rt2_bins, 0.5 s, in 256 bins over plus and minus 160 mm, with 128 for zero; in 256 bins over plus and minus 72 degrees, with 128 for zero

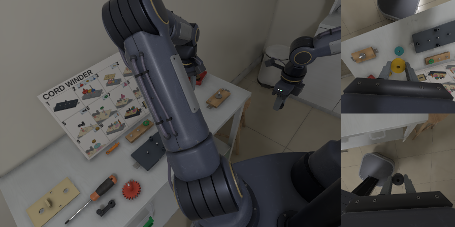R 365 -195 122, 0 0 -100, 51 -86 0, 31. L 498 128 171, 0 0 -100, -20 98 0, 38. Base. Camera -92 274 696, 67 -8 -74, -20 -98 -8

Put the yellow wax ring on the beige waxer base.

0 128 128 128 128 128 128 253 165 40 128 128 128 128 178 128 128 128
